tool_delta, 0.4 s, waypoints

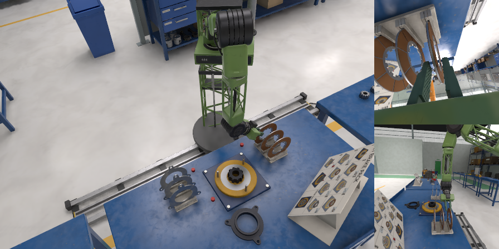R 277 1095 902, 66 67 33, -45 0 90, 23. Base. Camera 1212, -8 74 67, 99 10 0

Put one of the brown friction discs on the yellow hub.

R500500501500500500477 B500500500
